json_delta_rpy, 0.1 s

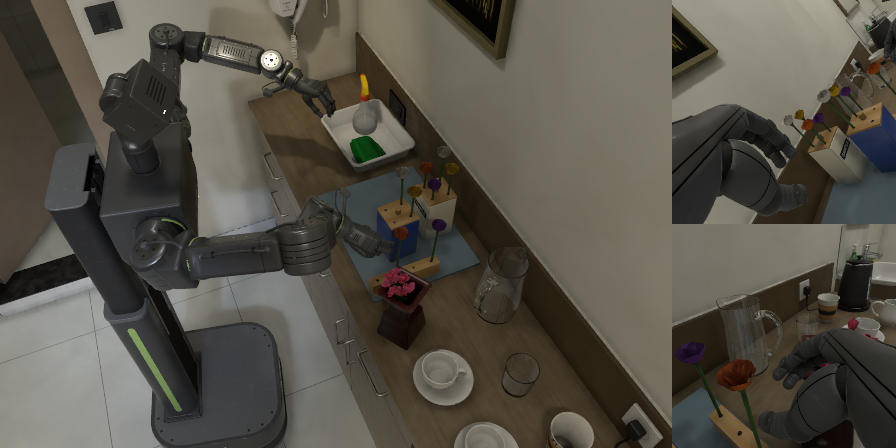R 568 -75 233, 61 32 -73, 51 -86 5, 30, tips 12 18 105, 20 61 106, 5 61 105, -8 33 56, -18 33 50. L 485 338 326, 39 -31 -87, -68 53 -50, 24, tips 12 -21 105, 20 -58 105, 5 -57 105, -8 -34 55, -18 -33 50. Base. Camera 347 -972 1394, 7 64 -76, 99 -16 -4

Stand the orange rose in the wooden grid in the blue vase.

{"right": {"position": {"x": -0.1, "y": -0.4, "z": -1.0}, "rotation": {"roll": -0.2, "pitch": -0.1, "yaw": -0.2}}}
